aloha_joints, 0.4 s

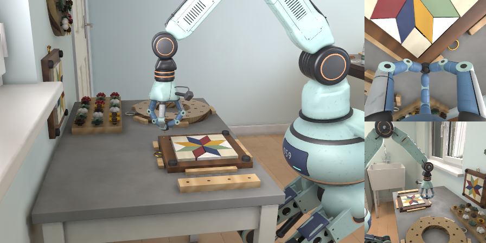R joints 7 23 105 3 42 -17, 455 -60 60, 0 1 -100, 99 13 0, 18, tips 0 -17 132, 15 9 132, -15 9 132. Torso joints 167. Base. Camera 698 997 443, -26 -91 -32, -96 27 1
[0.131, 0.396, 1.824, 0.049, 0.736, -0.298, 0.13, 0.000, -0.017, 0.132, 0.015, 0.009, 0.132, -0.015, 0.009, 0.132, 0.167, 0.000, 0.000, 0.000]

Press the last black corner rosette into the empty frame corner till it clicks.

[0.177, 0.415, 1.816, 0.045, 0.728, -0.361, 0.03, 0.000, -0.014, 0.131, 0.012, 0.007, 0.130, -0.011, 0.006, 0.130, 0.167, 0.000, 0.000, 0.000]
